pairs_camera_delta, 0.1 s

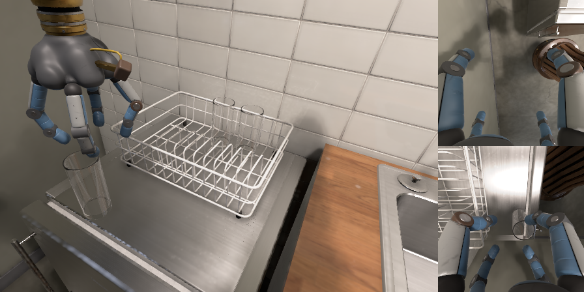R -242 -27 461, -6 81 58, -96 12 -27, 88, tips 0 -54 179, 54 0 179, 0 54 179, -54 0 179. L -740 -98 293, -7 82 57, 95 -11 27, 195, tips 0 110 179, 110 0 179, 0 -110 179, -110 0 179. Camera 1309, 7 -81 -58

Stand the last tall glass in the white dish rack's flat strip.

R: position x=-24 y=+20 z=-13 rotation rx=-0.1 ry=-0.2 rz=+0.1 grip=+1 thumb thumb_x=+0 thumb_y=+0 thumb_z=+0 index index_x=+0 index_y=+0 index_z=+0 middle middle_x=+0 middle_y=+0 middle_z=+0 ring ring_x=+0 ring_y=+0 ring_z=+0 | L: position x=+0 y=+0 z=+0 rotation rx=+0.1 ry=+0.0 rz=+0.0
